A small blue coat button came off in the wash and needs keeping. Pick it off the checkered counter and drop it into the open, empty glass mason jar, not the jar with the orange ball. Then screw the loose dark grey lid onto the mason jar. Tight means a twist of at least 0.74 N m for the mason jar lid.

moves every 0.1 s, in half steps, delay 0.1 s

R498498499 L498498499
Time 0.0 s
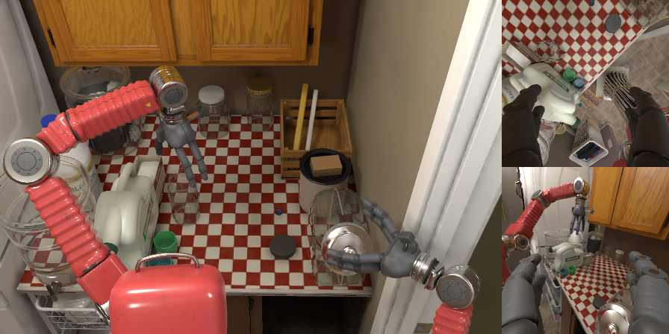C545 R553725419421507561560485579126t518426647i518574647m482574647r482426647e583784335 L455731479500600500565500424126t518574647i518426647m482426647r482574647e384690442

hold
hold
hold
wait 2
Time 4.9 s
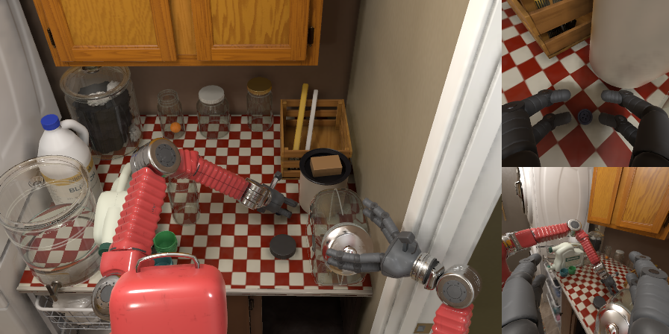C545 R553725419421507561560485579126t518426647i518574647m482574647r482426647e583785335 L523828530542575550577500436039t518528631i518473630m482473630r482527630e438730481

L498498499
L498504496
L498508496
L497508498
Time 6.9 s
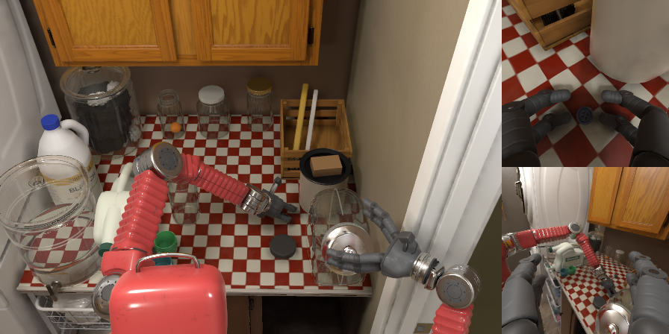C545 R553725419421507561560485579126t518426647i518574647m482574647r482426647e583785335 L522834530542575550577500436039t518528631i518473630m482472630r482528630e439734482

Lt500491500i500509500m500509500r500491500
Lt500490500i500510500m500510500r500490500
Lt500501499i500502499m500502499r500498499
Lt500504500i500501500m500501500r500499500
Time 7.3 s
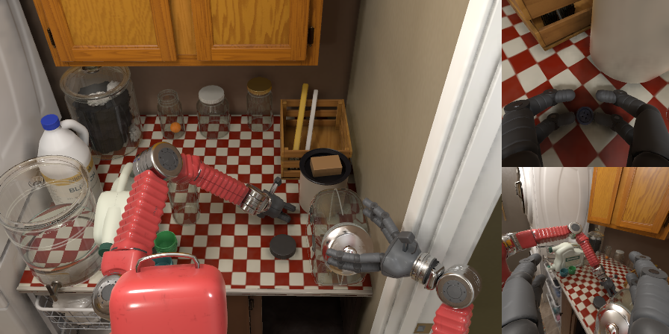C545 R553725419421507561560485579126t518426647i518574647m482574647r482426647e583785335 L522834530542575550577500436023t518519631i518480631m482480630r482520631e439734482

Lt500502500i500502500m500502500r500498500
Lt500497501i500504501m500504501r500496501
Lt500494500
Lt500499499i500501499m500502499r500498499
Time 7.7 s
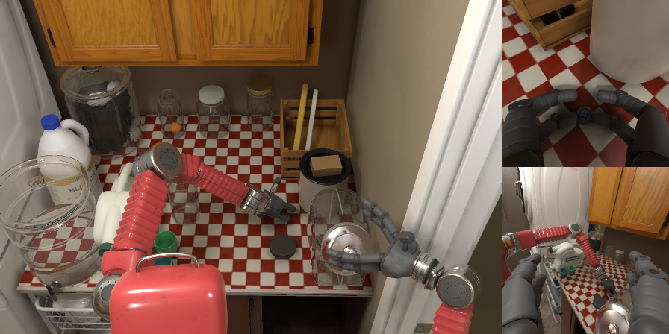C545 R553725419421507561560485579126t518426647i518574647m482574647r482426647e583785335 L522834530542575550577500436022t518521631i518483631m482482631r482519631e439734482

Lt500498498i500503498m500505497r500495497
Lt500498498i500504497m500506496r500493496
hold
hold
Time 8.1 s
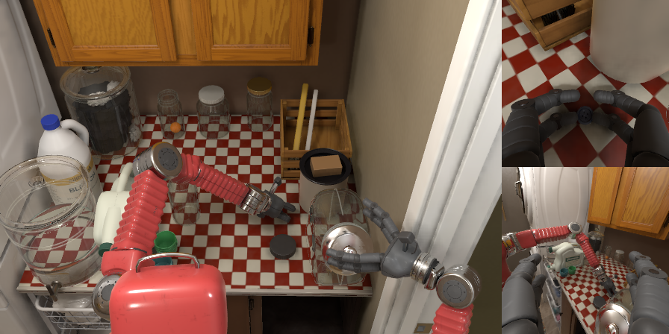C545 R553725419421507561560485579126t518426647i518574647m482574647r482426647e583785335 L522834530542575550577500436015t518517629i518486629m482482631r482518631e439734482

hold
Lr500494497
hold
hold
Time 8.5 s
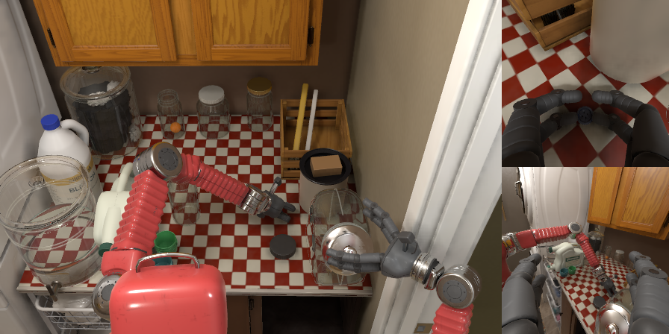C545 R553725419421507561560485579126t518426647i518574647m482574647r482426647e583785335 L522834530542575550577500436012t518516629i518488628m482482631r482518631e439734482

hold
hold
L498488499500498500500
L498478499499494502500
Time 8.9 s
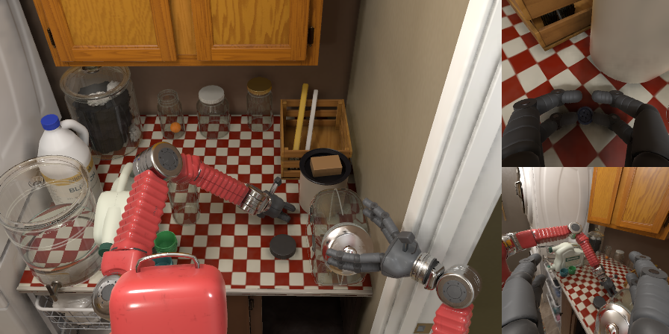C545 R553725419421507561560485579126t518426647i518574647m482574647r482426647e583785335 L522834530542575550577500436011t518515629i518488628m482482631r482518631e439734482

L500462497499490502500
L500446497497486500500
L496428499494482501500
L488414499493478502500
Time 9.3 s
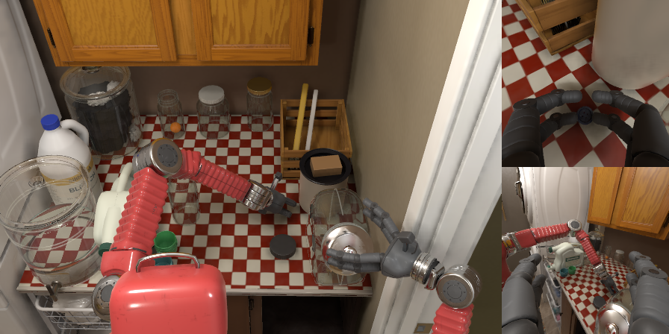C545 R553725419421507561560485579126t518426647i518574647m482574647r482426647e583785335 L522827529538576552581499441011t518515629i518488628m482482631r482518631e439729481

L470408498495474504500e467456488
L451410496495472504500e444466491
L432418498496472502500
L422424498496472502500
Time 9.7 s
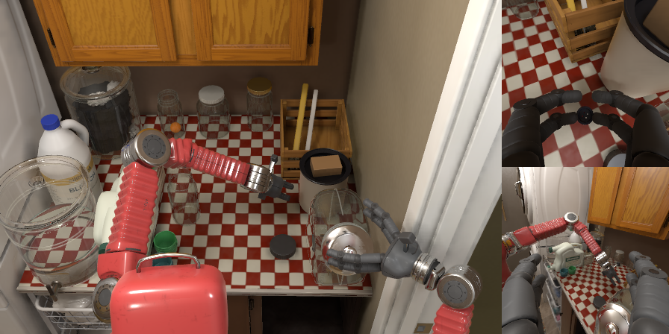C545 R553725419421507561560485579126t518426647i518574647m482574647r482426647e583785335 L516808529527579555591499458011t518515629i518488628m482482631r482518631e433718478

L416432496496470502500
L415434497499470502500
L415436497499470502500
L415436497499470502500
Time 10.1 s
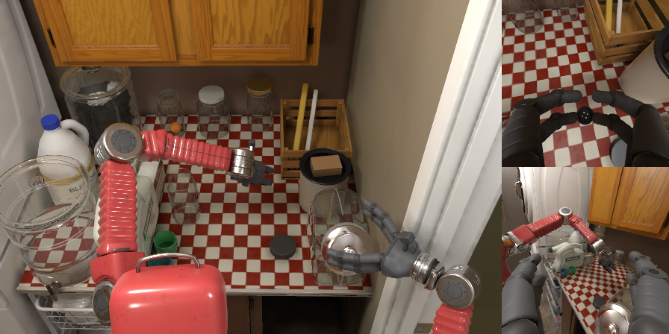C545 R553725419421507561560485579126t518426647i518574647m482574647r482426647e583785335 L498793529514581557598499478011t518515629i518488628m482482631r482518631e418711474

L411442497500470503500
L405450497500470503500
L401462500500470503500
L397474499503468502500
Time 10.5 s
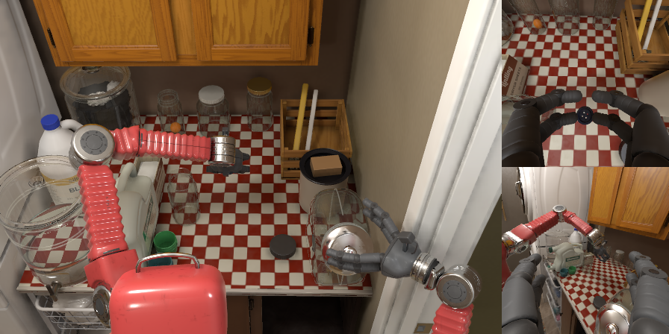C545 R553725419421507561560485579126t518426647i518574647m482574647r482426647e583785335 L478781528501581558600499500011t518515629i518488628m482482631r482518631e403709469

L395488498505468504500e433526486
L397498499505470504500e433536486
L408506500504474501500e443532486
L421506499504478501500e458526486
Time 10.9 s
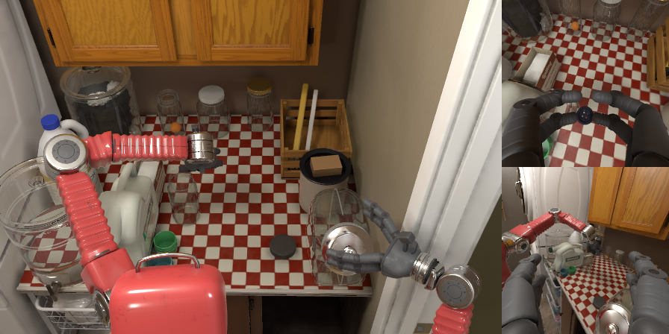C545 R553725419421507561560485579126t518426647i518574647m482574647r482426647e583785335 L456778527487580559598500522011t518515629i518488628m482482631r482518631e388714465

L443502500505484504500e471516489
L464502498503488502500
L480500500
L493498500
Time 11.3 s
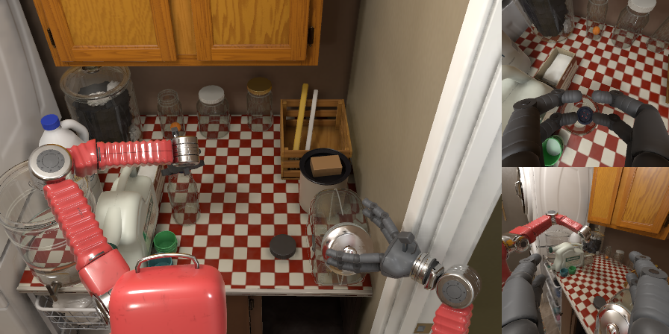C545 R553725419421507561560485579126t518426647i518574647m482574647r482426647e583785335 L443780527479578559594500534011t518515629i518488628m482482631r482518631e381719463

hold
hold
Lt500501500
Lt500506506i500494507m500500504r500500504
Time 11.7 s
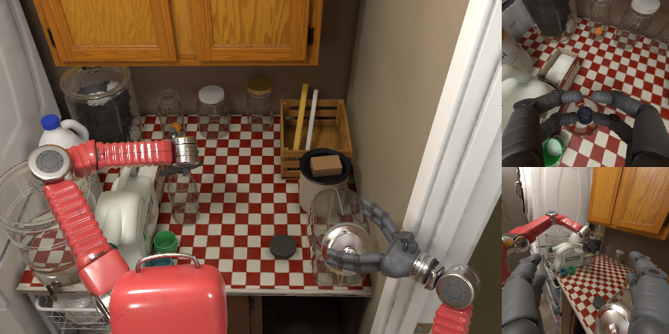C545 R553725419421507561560485579126t518426647i518574647m482574647r482426647e583785335 L443780527478578559594500535011t518515629i518488628m482482631r482518631e380719463

Lt500522516i500475518m500481515r500519515
Lt500542519i500452520m500458518r500542518
Lt500548512i500446511m500448511r500552511
Lt500537503
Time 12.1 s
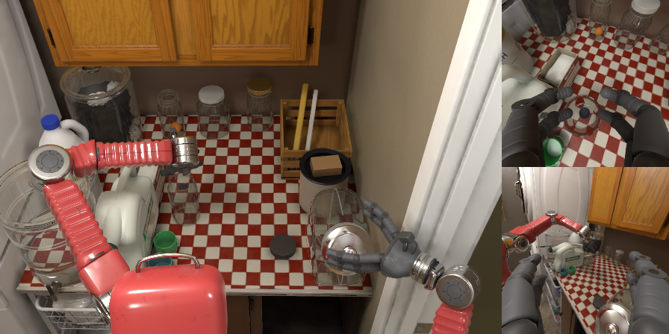C545 R553725419421507561560485579126t518426647i518574647m482574647r482426647e583785335 L443780527478578559594500535054t518536644i518466645m482465645r482535645e380719463

Lt500517499
Lt500507498i500493498m500493498r500507498
hold
Lt500503499i500498500
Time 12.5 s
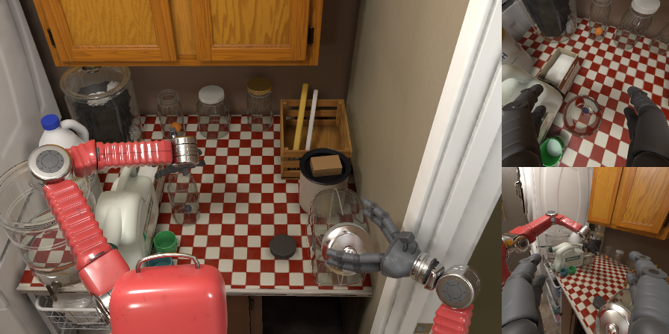C545 R553725419421507561560485579126t518426647i518574647m482574647r482426647e583785335 L443780527478578559594500535126t518572648i518428647m482428647r482573647e380719463

Lt500501500
hold
hold
Lm500501500
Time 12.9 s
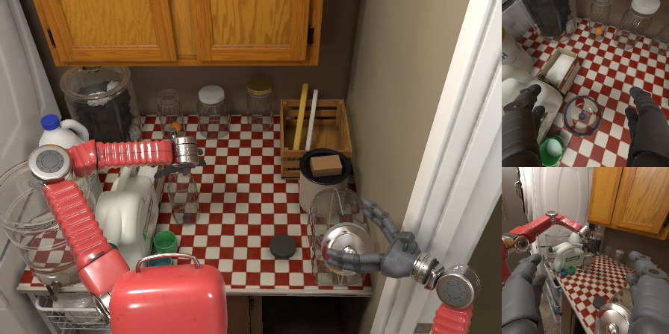C545 R553725419421507561560485579126t518426647i518574647m482574647r482426647e583785335 L443780527478578559594500535126t518574647i518426647m482426646r482574647e380719463

L505490496t500496500i500504500m500504500r500496500
L516484492t500493500i500508500m500508500r500493500
L533482482498494493500t500490500i500510500m500510500r500490500
L550484472492486487500t500490500i500510500m500511500r500490500
